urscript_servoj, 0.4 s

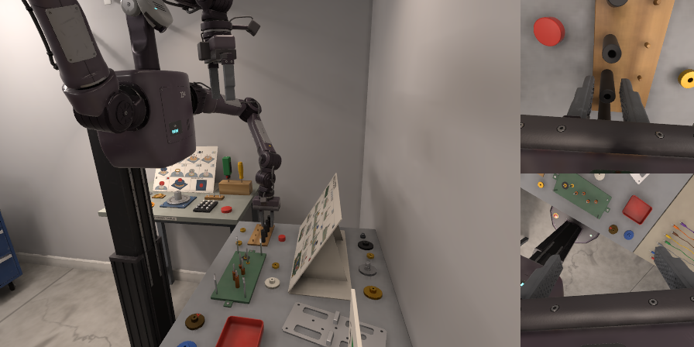R joints 171 31 -122 117 -80 66 125, 334 -136 606, 0 0 -100, 59 -81 -1, 110. L joints 69 59 -119 105 -47 -21 40, 333 282 46, -1 1 -100, -100 0 1, 30. Torso joints 937. Base. Camera 579 -796 622, -23 93 -30, 97 22 -5
servoj([2.9758, 0.5436, -2.1251, 2.0347, -1.3957, 1.1459, 2.1823]) # right
rq_move(0) # right
servoj([1.2041, 1.0274, -2.0694, 1.8271, -0.8149, -0.3706, 0.7038]) # left
rq_move(186) # left
set_torso([0.937])
set_base([0.000, 0.000, 0.0000])

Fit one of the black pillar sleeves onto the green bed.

servoj([1.1802, 1.0128, -2.0727, 1.8006, -0.7827, -0.3740, 0.6884]) # left
